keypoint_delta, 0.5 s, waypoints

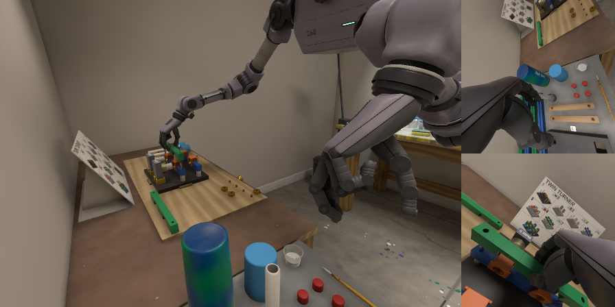R -303 302 1025, -1 100 0, -85 -1 -53, 18, tips 15 30 124, 22 63 125, 5 63 125, -12 42 56, -28 40 50. L 171 168 250, 16 93 -34, 87 -30 -40, 65, tips 15 -7 125, 24 -86 125, 5 -87 125, -11 -40 66, -27 -37 60. Base. Camera 466, -2 32 95, 100 5 0

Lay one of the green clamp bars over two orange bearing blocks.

R499504500486500492510500508t504530488i499484494m500484493r500500500l500499501 L498501500505497497498501500t500500500i500500500m500499500r500500499l500500500 B500500500
